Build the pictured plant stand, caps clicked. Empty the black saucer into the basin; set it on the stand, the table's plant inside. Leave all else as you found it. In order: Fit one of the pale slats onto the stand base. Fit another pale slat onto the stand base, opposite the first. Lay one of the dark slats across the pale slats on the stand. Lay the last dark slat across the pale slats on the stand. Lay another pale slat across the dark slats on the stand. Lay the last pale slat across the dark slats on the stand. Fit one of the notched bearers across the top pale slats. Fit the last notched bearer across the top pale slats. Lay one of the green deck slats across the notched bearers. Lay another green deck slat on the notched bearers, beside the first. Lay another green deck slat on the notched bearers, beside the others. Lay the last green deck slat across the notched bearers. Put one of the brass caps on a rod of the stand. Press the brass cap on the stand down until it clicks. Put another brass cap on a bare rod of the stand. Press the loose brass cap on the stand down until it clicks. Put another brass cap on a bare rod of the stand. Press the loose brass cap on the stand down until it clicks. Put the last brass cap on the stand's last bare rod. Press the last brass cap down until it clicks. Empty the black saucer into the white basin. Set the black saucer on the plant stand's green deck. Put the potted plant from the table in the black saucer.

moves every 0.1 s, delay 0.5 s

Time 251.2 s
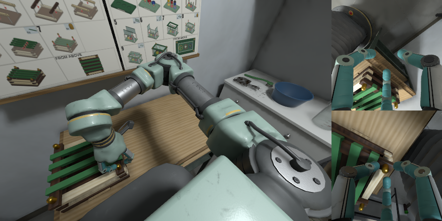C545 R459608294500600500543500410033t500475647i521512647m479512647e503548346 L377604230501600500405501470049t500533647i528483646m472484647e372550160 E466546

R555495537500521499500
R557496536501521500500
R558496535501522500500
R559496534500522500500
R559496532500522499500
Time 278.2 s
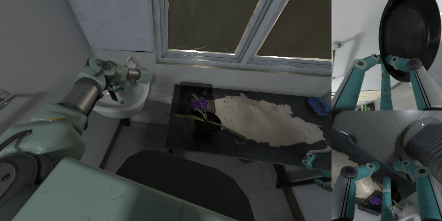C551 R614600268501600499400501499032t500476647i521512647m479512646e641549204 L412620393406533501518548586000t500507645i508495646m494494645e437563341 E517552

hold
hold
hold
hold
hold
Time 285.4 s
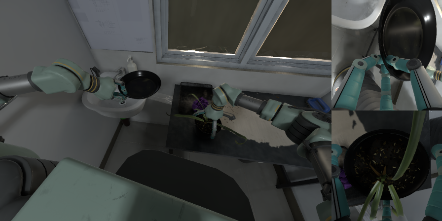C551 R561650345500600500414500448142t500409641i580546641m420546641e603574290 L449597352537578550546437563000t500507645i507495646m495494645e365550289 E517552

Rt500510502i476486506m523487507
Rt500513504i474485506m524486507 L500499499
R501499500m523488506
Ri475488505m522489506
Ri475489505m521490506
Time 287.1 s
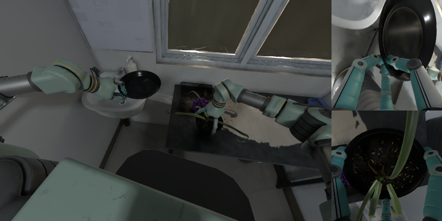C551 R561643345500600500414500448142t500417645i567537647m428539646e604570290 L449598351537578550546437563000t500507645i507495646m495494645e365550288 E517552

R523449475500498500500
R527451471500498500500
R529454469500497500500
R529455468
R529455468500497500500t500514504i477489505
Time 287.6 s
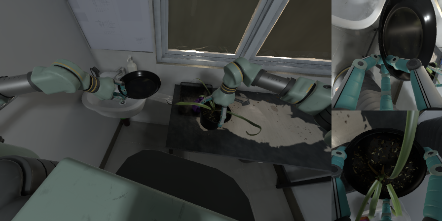C551 R562618343500600500414500448142t500417645i567537647m428539646e609555289 L449598351537578550546437563000t500507645i507495646m495494645e365550288 E517552

R529455468
R529455468500497500500
R529456468
R529456468499497500500
R529456469
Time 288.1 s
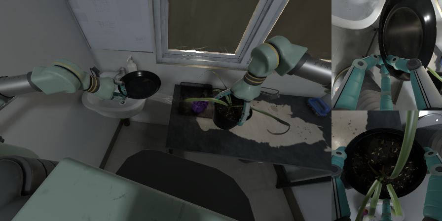C551 R573599332500600500416500446142t500417645i567537647m428539646e620542279 L449597351537578550546437563000t500507645i507495646m495494645e365550288 E517552

R527459471499498499500
R524463474500498499500
R518471480
R512479485500499500500
R506487492
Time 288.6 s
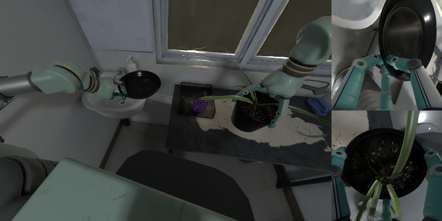C551 R585582320500600501418500443142t500418645i567537647m428540646e629532264 L449598352537578550546437563000t500507645i507495646m495494645e364550288 E517552

R502492496
hold
hold
hold
hold
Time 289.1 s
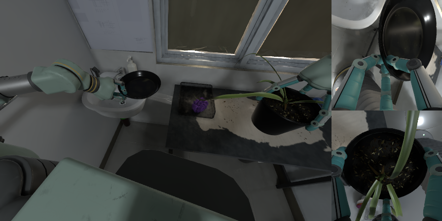C551 R594569310500600500420500440142t500418645i567537647m428540646e632525253 L449597352537578550546437563000t500507645i507495646m495494645e364550289 E517552

hold
hold
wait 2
E491501
E468504
E439508
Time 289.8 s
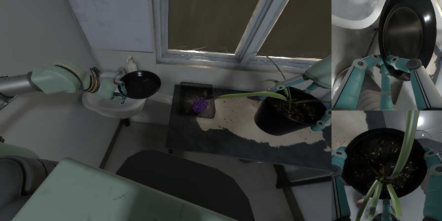C551 R595567309500600500420500440142t500418645i567537647m428540646e632524252 L449597352537578550546437563000t500507645i507495646m495494645e364550289 E517552

Ri478488505m521491506 E417510
E416510
R500496498 E438508
hold
hold
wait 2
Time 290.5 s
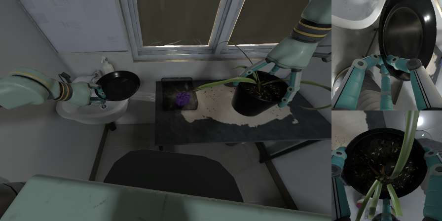C553 R574567330500600500436500424142t500418645i568537647m428540646e624523282 L422597337525578558530437572000t500507645i507495646m495494645e355549256 E504553

hold
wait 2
B500498497
B499493491
B499487483
B498481475
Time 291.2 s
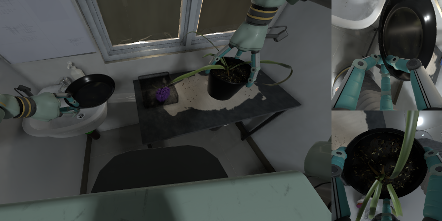C554 R557566342500600500449500414142t500418645i568537647m428540646e614523303 L406597323515578561518437576000t500507645i507495646m495494645e353549232 E494554

B497475467
B495469459
B495464452
B494459446
B493455440
B492450433
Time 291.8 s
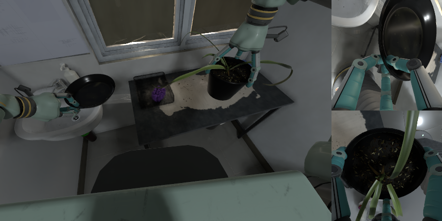C554 R558566342501600500449500414142t500418645i568537647m428540646e616523303 L406597324515578561518437576000t500507645i507495646m495494645e354549233 E494554

B491447428
B491443423
B490440419
B489437416
B488435414
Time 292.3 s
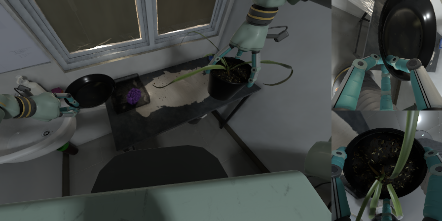C554 R557566341500600500449500414142t500418645i568537647m428540646e615523302 L406597323515578561518437576000t500507645i507495646m495494645e353549232 E494554

B488434412
Rt501515504i477489505m520490506 B488433410
B488433409
B488433409
B488434411
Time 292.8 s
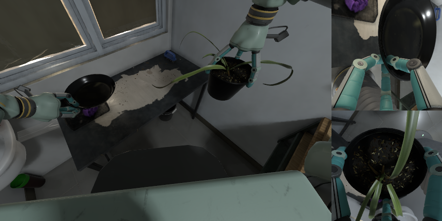C554 R557566341500600500449500414142t500418645i568537647m428540646e615523302 L406597323515578561518438576000t500507645i507495646m495494645e353549231 E494554

L500498498 B488435413
B489437415
B490439418
B490442422
B491445427
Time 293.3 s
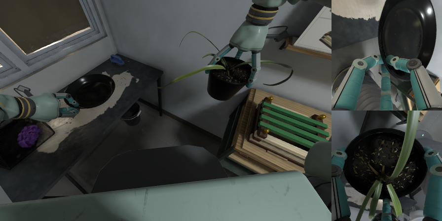C554 R557566341500600500449500414142t500418646i567537647m428540645e614523302 L406597323515578561518437576000t500507645i507495646m495494645e353549231 E494554

B492449432
B493453438
B493458444
B495463450
B496468457
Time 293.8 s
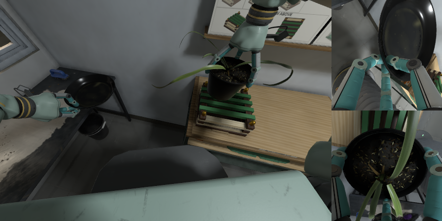C554 R557566341500600500449500414142t500418646i567537647m428540645e613523302 L406596323515578561518438576000t500507645i507495646m495494645e352549232 E494554

B497474465
B497480473
B498486481
B499491488
hold
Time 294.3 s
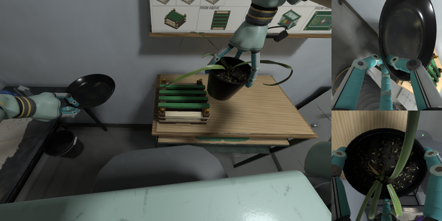C554 R557566341500600500449500414142t500418646i567537647m428540645e613523303 L405596323514578561518438576000t500507645i507495646m495494645e352549232 E494554

hold
hold
hold
hold
hold
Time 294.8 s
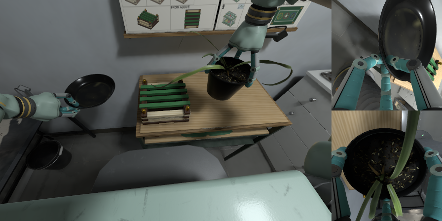C554 R556566342500600500449500414142t500418646i567537647m428540645e613523303 L405596324514578561518437576000t500507645i507495646m495494645e352549232 E494554

R502497498500502500500 L511498501500502500500
R501496498500504500500 L521499503500503500500
R500496499500507500500t501514504i478489505m522491506 L536499507500506500500
R499497499500509500500 L546500510500507499500
R500497499500511500500 L554500512500508499500
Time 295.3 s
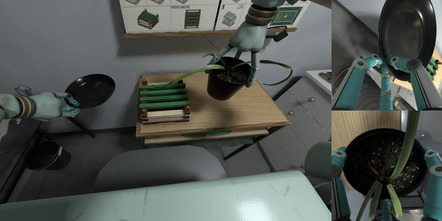C554 R557566342500600500449500414142t500418646i567537647m428540645e614523303 L406597324515578561518437576000t500507645i507495646m495494645e353549233 E494554

R500497499500512500500 L556500512500509499500
R501496498500510500500 L557499511500509499500
R501496498500507500500 L556499511500509500500e521493561
R500496497501504500500 L556499511500509499500e525493560
R500497498 L556499511501509499500
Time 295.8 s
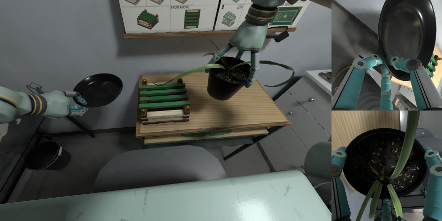C554 R557566342500600500444500417142t500418646i568538647m428541645e614523303 L415597326518578560522438575000t500507645i507495646m495494645e354548242 E494554

L556499512501509499500
L556500512500509499500
L556500511500509499500
L555500511500509499500
L555500511500509499500
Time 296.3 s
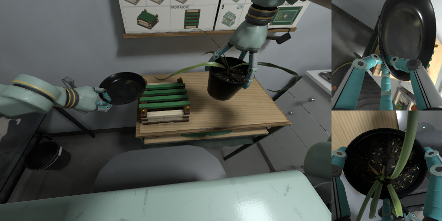C554 R557566341501600499434500425142t500418646i568538647m428541645e614523303 L439597331526578556531438572000t500507645i507495646m495494645e361545267 E494554

L552501511500508499500
L542508508500507499500
R499496498 L529517505
L515523502
L505524500501501500500
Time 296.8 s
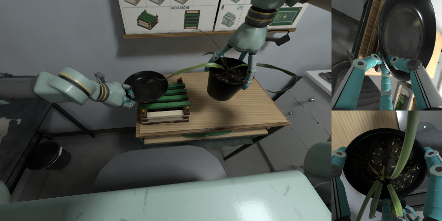C554 R557567341501600500433500426142t500418646i568538647m428541645e614524303 L462599337534578552539438568000t500507645i507495646m495494645e375545289 E494554

R498496498500500500500 L500520498
L498515498
R499496498 L499508498
hold
hold
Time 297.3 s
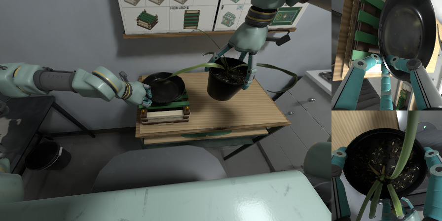C554 R557567341500600500433500426142t500418646i568538647m428541645e613524303 L479603340539578549545438564000t500507645i507495646m495494645e387548301 E494554

hold
hold
hold
hold
R497496498 L497498498
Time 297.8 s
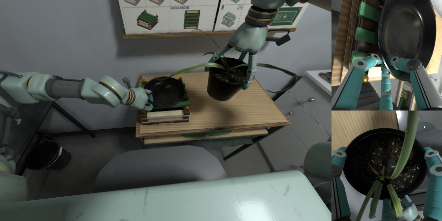C554 R557567341500600500433500426142t500418646i568538647m428541645e614524303 L479610341539578549545438564000t500507645i507495646m495494645e388554302 E494554

hold
hold
Rt501514504i478490505m521490506
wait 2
Lt500486492i497502499m501503499
Lt500497498i499501500m500501500
Lt500501500i501500500m499500500
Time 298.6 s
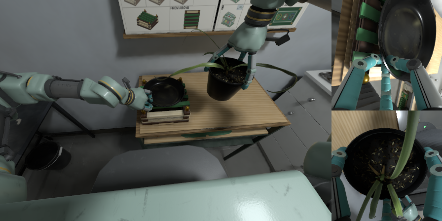C554 R556567341500600500433500426142t500419646i568538647m428541645e613524303 L479610340539578549545438564000t500507645i507495646m495494645e387554301 E494554

Rt501514504 Lt500503500i502501499m498500499
L499499498t500503500i503500500m497499500
Lt500505500i505498500m494498500
Rt501514504 Lt500513500i512495500m488496501
Rt501514504 Lt500511501i510496500
Rt501514504 Lm492498501
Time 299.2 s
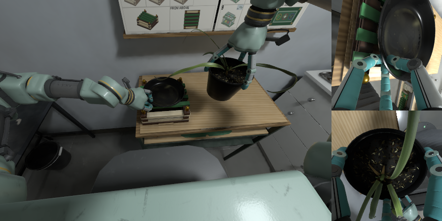C554 R556567341500600500433500426142t500419646i568538647m428541645e613524303 L479610341539578549545438564004t500509646i508493646m494492646e387554301 E494554

Rt501514504 Li503499501
Rt501514504 L498497497
Rt501514504 L495492494500499500500t500501500
Rt501514504 L489486492
Rt501514504 L479482492500498500500
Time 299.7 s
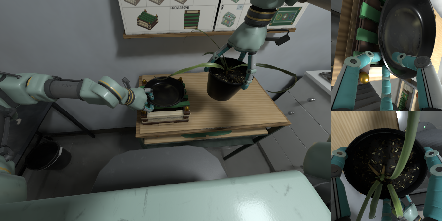C554 R556567341500600500433500426142t500419646i568538647m428541645e613524303 L479610340539578549545438564026t500521646i518489646m483489646e387554301 E494554

R497496498t501514504 L467481493500497500500
R491497500t501514504 L453481495500497500500
R481497503t501514504 L442481495500496500500
R469498507t501514504 L436481494500496500500
R458499510t501514504 L434483491500496500500
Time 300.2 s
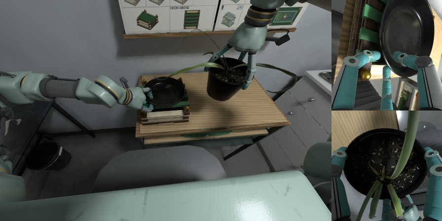C554 R556567341500600500433500426142t500419646i568538647m428541645e613524303 L477607339538578549545438564029t500523646i520489647m481489646e386552300 E494554

R449501513t501514504 L435485488500496500500
R444502514t501514504 L435486484500495500500
R442502515t501514504 L437487480500495500500
R441501515t501514504 L438488475500495500500
R441501515t501514504 L440488471500495500500
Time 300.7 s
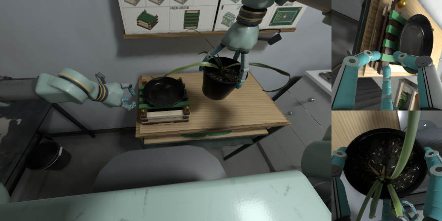C554 R550567343500600500433500426142t500419646i568538647m428541645e610524306 L456600337536578551541438566029t500523646i520489647m481489646e371547285 E494554

R441501515t501514504 L443488468500495500500
R442501515t501514504 L446488466500495500500
R444503515t501514504 L452490466500496500500
R448506514t502514504 L462492472500496500500
R455511512t502514504m522490506 L474494480
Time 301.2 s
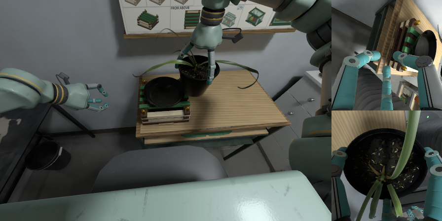C554 R527569350501600500433500426142t500419646i568538647m428541645e592523319 L429595330532578553537438569029t500523646i520489647m481489646e357545257 E494554

R468519508t502514504 L487495489
R481525505t502514504
R493524501t502514504
R499517500t502514504
R501508498t502514504
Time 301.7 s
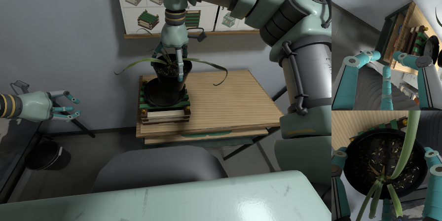C554 R503572357501600500433500426142t500419646i568538647m428541645e569523327 L409591318529578556532437571029t500523646i520489647m481489646e353549227 E494554

Rt502514504
Rt502514504
Rt502514504
Rt502514504
Rt502514504
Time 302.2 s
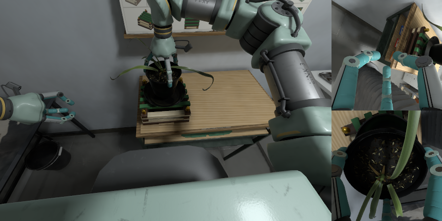C554 R496582359501600500433500426142t500419646i568538647m428541645e560530330 L406591316529578556531437571029t500523646i520489647m481489646e353550222 E494554

Rt502514504
Rt502514504
R504496499t502514504 L503499499
Rt502514504
R504496499t502514504 L503499499
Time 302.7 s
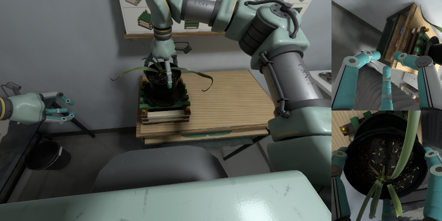C554 R496583359501600500433500426142t500419646i568538647m428541645e560531330 L406591316529578556531437571029t500523646i520489647m481489646e354550222 E494554

Rt502514504
Rt502514504
Rt502514504
Rt502514504
R501497498t502514504
R501503498t502514504
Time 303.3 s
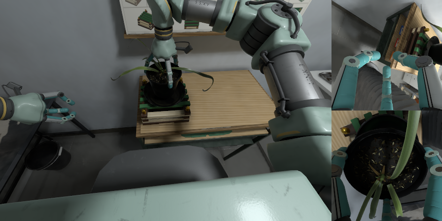C554 R497583359501600500433500426142t500419646i568538647m428541645e561531330 L407591316529578556531437571029t500523646i520489647m481489646e353550223 E494554

R501509498t502514504
R501512498t502514504
R501510498t502514504
R501508498t502514504
R501505498t502514504
R501502498t502514504
Rt502514504
